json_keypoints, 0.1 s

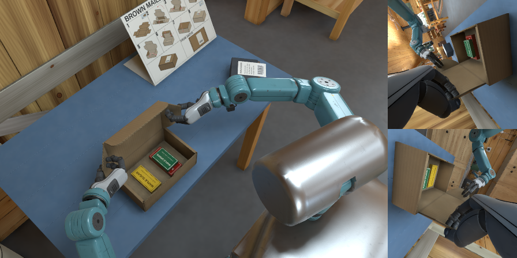R 581 -125 997, 88 22 -42, -24 97 0, 4, tips 15 39 121, 21 55 124, 5 61 125. L 582 152 997, 88 -23 -42, 25 97 0, 4, tips 16 -40 121, 21 -56 123, 4 -62 125. Base. Camera 119 324 1823, 36 -44 -82, -74 -67 3
{"right": {"points": [475.8, -151.5, 1047.7, 584.2, -136.6, 996.9, 578.4, -113.5, 996.9], "thumb": [15.4, 39.3, 121.2], "index": [20.7, 54.9, 123.6], "middle": [4.6, 61.2, 124.9]}, "left": {"points": [477.1, 180.1, 1048.3, 585.2, 164.0, 997.4, 579.1, 140.8, 997.4], "thumb": [15.5, -40.0, 121.1], "index": [20.9, -55.5, 123.4], "middle": [3.7, -62.4, 125.1]}, "base": [0.0, 0.0, 0.000]}

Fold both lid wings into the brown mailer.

{"right": {"points": [471.0, -145.3, 1047.7, 579.6, -134.2, 996.9, 575.8, -114.6, 996.9], "thumb": [16.9, 50.2, 117.0], "index": [19.7, 42.9, 118.6], "middle": [4.6, 50.3, 120.9]}, "left": {"points": [471.8, 175.7, 1048.3, 580.3, 163.4, 997.4, 576.2, 143.8, 997.4], "thumb": [16.7, -50.0, 117.9], "index": [19.8, -44.9, 119.9], "middle": [4.0, -51.8, 121.4]}, "base": [0.1, 0.0, 0.000]}
